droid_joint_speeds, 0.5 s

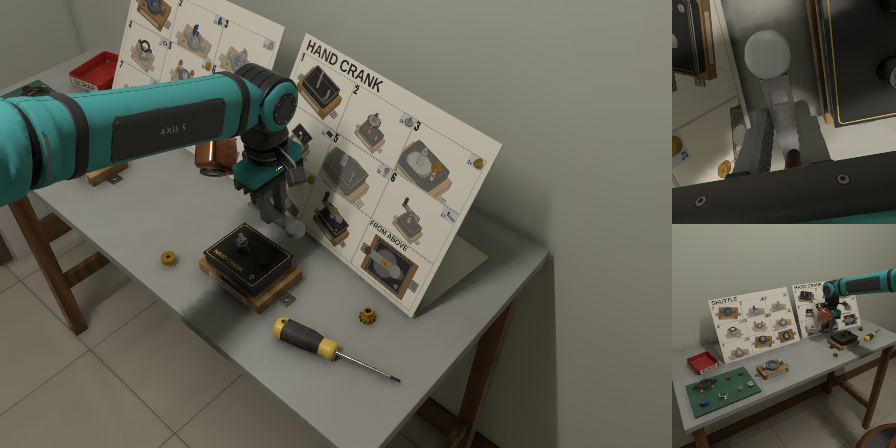R joints -24 3 107 0 70 -87, 623 244 861, 0 -1 -100, -94 -35 0, 21. Base. Camera 346 -488 1602, 34 62 -71, 88 -48 0

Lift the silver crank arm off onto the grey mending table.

[0.00, 0.03, 0.06, 0.00, -0.09, 0.00, 1.00, 0.000, 0.000, 0.000]
